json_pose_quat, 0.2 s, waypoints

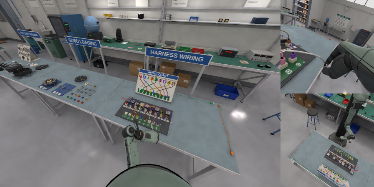R 482 -24 870, 29 -28 -92, -4 -96 28, 0, tips 19 43 148, 22 68 150, 8 54 76, -14 51 67. Base. Head 12 42. Camera 111 17 1661, 73 15 -67, 21 -98 0
{"arm": {"position": [0.482, -0.024, 0.870], "rotation": [0.144, 0.979, 0.000, 0.148], "gripper": 0.000, "thumb": [0.019, 0.043, 0.148], "index": [0.022, 0.068, 0.150], "middle": [0.008, 0.054, 0.076], "ring": [-0.014, 0.051, 0.067]}, "base": [0.000, 0.000, 0.000], "head": [0.209, 0.731]}

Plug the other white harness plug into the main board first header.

{"arm": {"position": [0.569, 0.023, 0.924], "rotation": [0.121, 0.971, -0.005, 0.209], "thumb": [0.021, 0.058, 0.143], "index": [0.025, 0.053, 0.145], "middle": [0.008, 0.053, 0.077], "ring": [-0.014, 0.051, 0.068]}, "head": [0.218, 0.723]}
